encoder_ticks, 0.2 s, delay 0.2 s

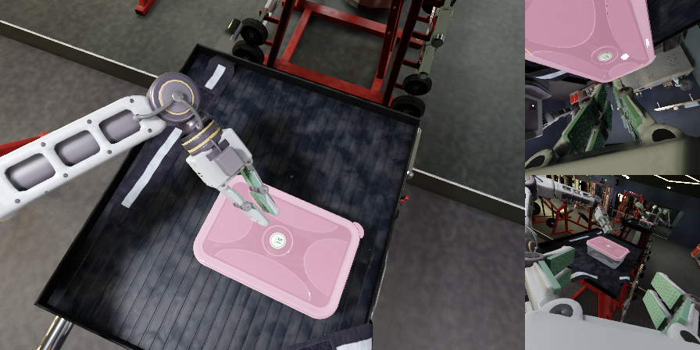R joints 66 38 -5 142 -82 82 30, 303 -63 1535, 35 89 -29, 92 -38 -4, 112. L joints 16 126 -24 90 0 80 91, 474 498 1405, 32 -75 -57, 92 39 0, 14. Torso joints 478. Camera 402 356 1956, 17 34 -93, 92 -39 2
2799,2478,1990,3668,1121,2985,2393,112,2230,3484,1770,3074,2047,2960,3088,14,478

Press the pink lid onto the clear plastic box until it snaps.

2797,2478,1992,3667,1121,2985,2392,112,2232,3483,1772,2988,2045,3048,3089,69,478
